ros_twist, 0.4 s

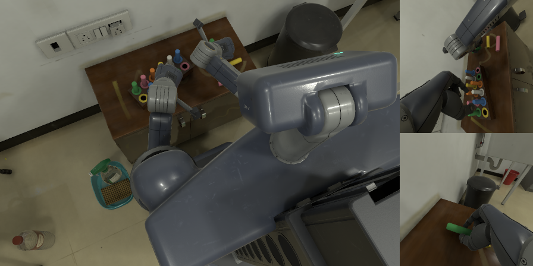R 557 -181 437, 45 -2 -89, -3 -100 1, 6, tips 15 31 124, 15 60 125, 6 44 69, -10 40 61, -21 40 55. L 416 88 578, 30 23 -92, -64 77 -1, 17, tips 15 -25 124, 15 -69 126, 6 -44 74, -10 -40 66, -22 -39 59. Base. Camera -32 219 1479, 28 -17 -95, -43 -90 4

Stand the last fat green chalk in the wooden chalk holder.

right_twist: {linear: {x: -0.010, y: 0.055, z: 0.060}, angular: {x: -0.12, y: 0.45, z: 1.12}}
right_gripper: {position: 0.000}
right_thumb: {thumb_x: 0.000, thumb_y: 0.000, thumb_z: 0.000}
right_index: {index_x: 0.000, index_y: 0.000, index_z: 0.000}
right_middle: {middle_x: 0.000, middle_y: 0.000, middle_z: 0.000}
right_ring: {ring_x: 0.000, ring_y: 0.000, ring_z: 0.000}
right_little: {little_x: 0.000, little_y: 0.000, little_z: 0.000}
left_twist: {linear: {x: -0.084, y: -0.036, z: -0.007}, angular: {x: -0.71, y: 0.60, z: 0.82}}
left_gripper: {position: 0.016}
left_thumb: {thumb_x: 0.000, thumb_y: 0.000, thumb_z: 0.000}
left_index: {index_x: 0.000, index_y: 0.000, index_z: 0.000}
left_middle: {middle_x: 0.000, middle_y: 0.000, middle_z: 0.000}
left_ring: {ring_x: 0.000, ring_y: 0.000, ring_z: 0.000}
left_little: {little_x: 0.000, little_y: 0.000, little_z: 0.000}
cmd_vel: {linear: {x: 0.000, y: 0.000}, angular: {z: 0.000}}
